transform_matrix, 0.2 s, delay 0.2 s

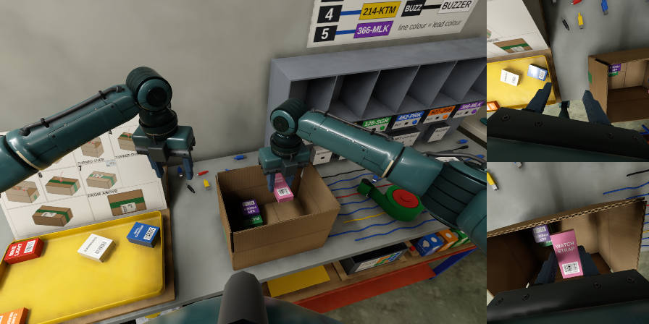R 523 -96 174, -1 -1 -100, 26 -96 1, 39. L 494 159 251, 0 -1 -100, -11 -99 1, 60. Base. Head 0 44. Camera 111 0 656, 72 0 -70, 0 -100 0
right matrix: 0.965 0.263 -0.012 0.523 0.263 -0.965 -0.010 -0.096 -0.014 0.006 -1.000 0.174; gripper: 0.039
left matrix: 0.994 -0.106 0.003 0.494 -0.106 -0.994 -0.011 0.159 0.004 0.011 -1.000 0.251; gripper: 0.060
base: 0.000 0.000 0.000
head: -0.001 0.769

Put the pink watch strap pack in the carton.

right matrix: 0.962 0.272 0.004 0.531 0.272 -0.962 -0.001 -0.101 0.004 0.002 -1.000 0.098; gripper: 0.001
left matrix: 0.995 -0.104 0.000 0.494 -0.104 -0.995 -0.007 0.158 0.001 0.007 -1.000 0.251
